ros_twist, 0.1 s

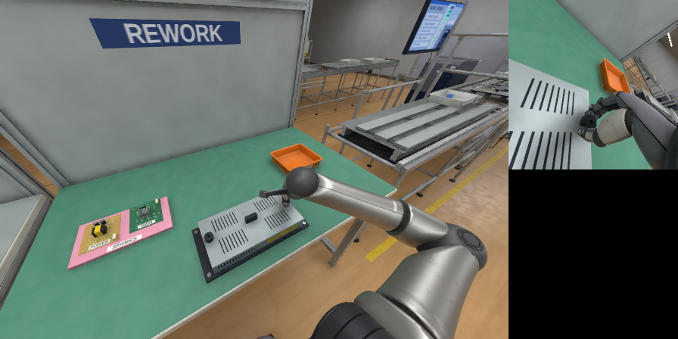R 405 -312 865, -1 1 -100, 81 -59 -1, 18, tips 14 24 105, 20 54 105, 5 54 105, -8 34 52. Base. Camera 125 -43 1307, 68 -36 -63, -47 -88 0

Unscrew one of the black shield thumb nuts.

twist: {linear: {x: -0.001, y: 0.000, z: 0.003}, angular: {x: 0.00, y: 0.01, z: 2.10}}
gripper: {position: 0.003}
thumb: {thumb_x: 0.000, thumb_y: 0.000, thumb_z: 0.000}
index: {index_x: 0.000, index_y: 0.000, index_z: 0.000}
middle: {middle_x: 0.000, middle_y: 0.000, middle_z: 0.000}
ring: {ring_x: 0.000, ring_y: 0.000, ring_z: 0.000}
cmd_vel: {linear: {x: 0.000, y: 0.000}, angular: {z: 0.00}}
